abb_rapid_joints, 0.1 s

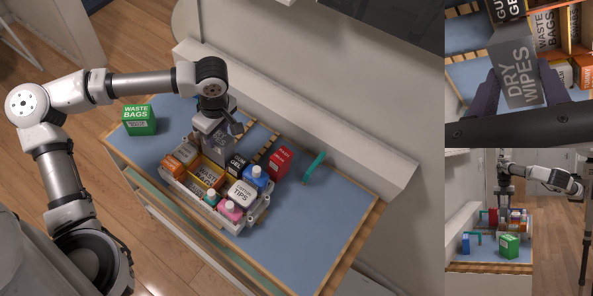R joints -71 109 78 115 68 92 43, 654 66 181, 0 -1 -100, -100 0 0, 44. Torso joints 595. Base. Camera 319 -255 908, 38 34 -86, 64 -77 -3
MoveAbsJ [-70.7,108.7,78.3,115.3,67.9,91.7,42.9], vmax, fine, tool0;
g_MoveTo 43.9;
Set_torso [595.5];
Set_base [0.0,0.0,0.0];

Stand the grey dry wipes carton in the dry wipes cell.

MoveAbsJ [-70.4,107.8,79.9,116.0,69.4,90.6,42.5], vmax, fine, tool0;
g_MoveTo 40.3;
Set_base [0.0,-0.1,0.0];
